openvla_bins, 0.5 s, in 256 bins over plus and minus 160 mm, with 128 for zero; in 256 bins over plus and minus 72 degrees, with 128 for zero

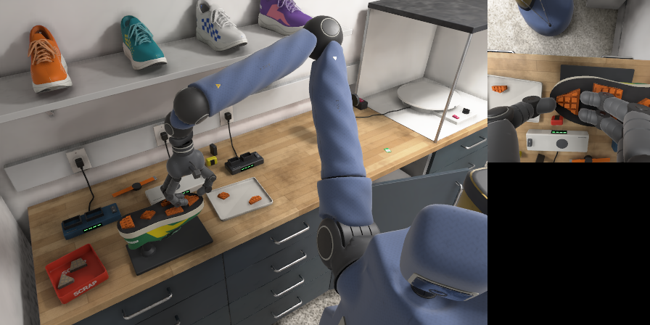R -162 110 1096, 4 81 59, -87 31 -37, 36, tips 0 -31 159, 15 27 160, -15 27 160. Base. Camera 1680, -4 -80 -59

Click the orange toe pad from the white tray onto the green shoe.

128 120 122 129 127 129 107 128 118 138 128 144 141 128 144 141 128 128 128
